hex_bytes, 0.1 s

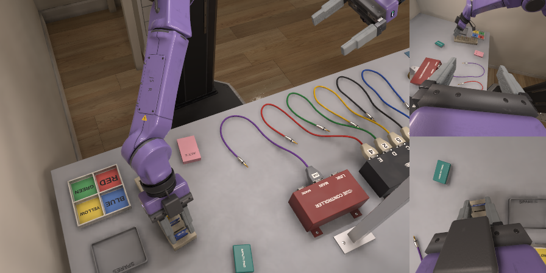R -47 714 248, 27 86 -42, -84 1 -54, 34. L 279 460 597, -80 48 -36, -43 -5 90, 94. Camera 780, 1 82 57, 100 -1 0

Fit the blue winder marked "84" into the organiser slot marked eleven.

7E880382D800800800B37800800800800800800000
